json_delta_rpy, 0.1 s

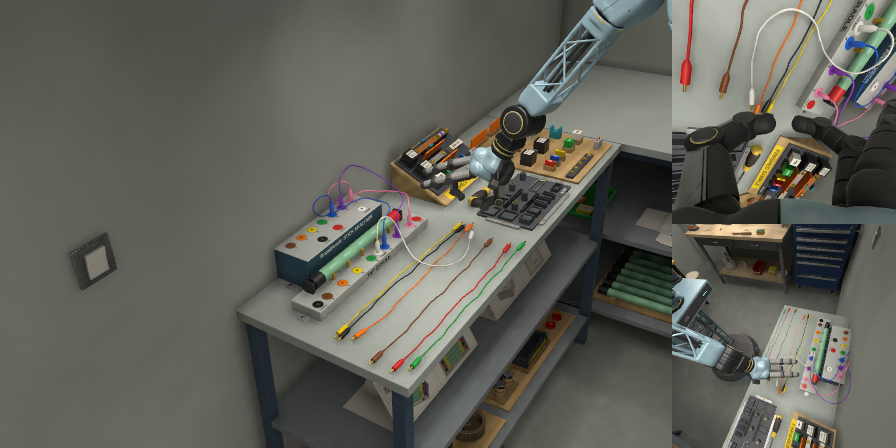R 743 -232 127, 47 6 -88, 83 32 46, 19, tips 0 -22 158, 30 125 157, 0 20 160, -30 125 157. Base. Camera 141 1331 1099, 46 -71 -52, -86 -51 -7

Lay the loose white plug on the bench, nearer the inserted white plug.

{"arm": {"position": {"x": -0.6, "y": -4.5, "z": -13.2}, "rotation": {"roll": -1.3, "pitch": 4.7, "yaw": 2.9}, "grip": 0.13}}
